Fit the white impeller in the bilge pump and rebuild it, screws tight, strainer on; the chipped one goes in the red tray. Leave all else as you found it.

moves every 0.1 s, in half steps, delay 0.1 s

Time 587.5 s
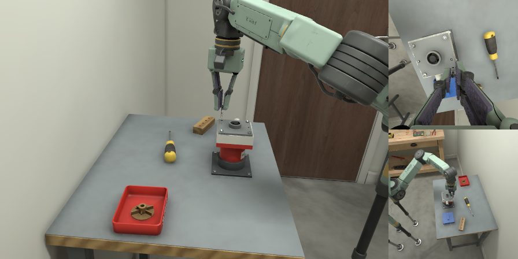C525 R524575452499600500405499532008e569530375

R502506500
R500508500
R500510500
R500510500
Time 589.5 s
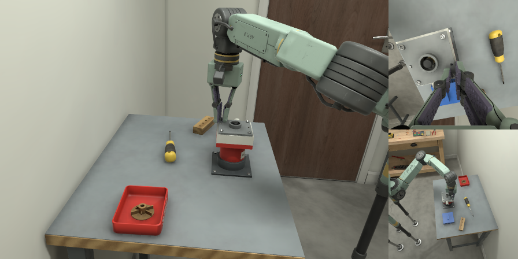C525 R524584452500600500411500545008e567535374

R494500504500616498500
R496500506500620500500e478544506
R496500506502622500500
R498500506502620500500e494510504
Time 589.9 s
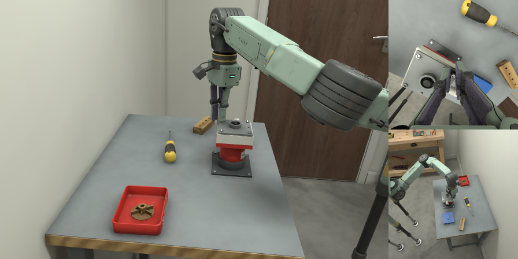C525 R523584453501600500478500597008e562543375

R500500506502620500500
R500500506500622500500e502488504
R502500506502620500500
R504500506502620500500e498504502
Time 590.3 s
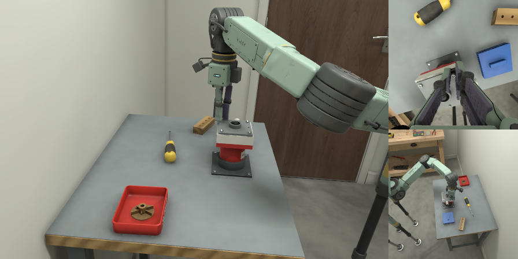C525 R524584455501600500561500579008e562543376

R504500504502622500500e502496500
R506500504500620500500
R506500502500620500500e502494498
R506500500502618500500
